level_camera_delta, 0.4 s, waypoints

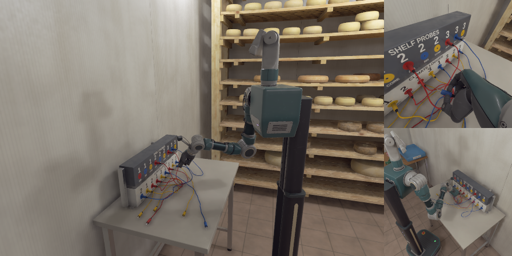R -94 594 1253, -49 85 -22, -9 20 98, 2, tips 18 34 106, 18 57 108, 6 45 65, -10 42 57, -21 41 52. Base. Camera 733, -1 27 96, 100 2 0

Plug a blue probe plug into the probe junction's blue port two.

R472483545495540497499t500504498i501495498m500500500r500500499l500500500 B500500500
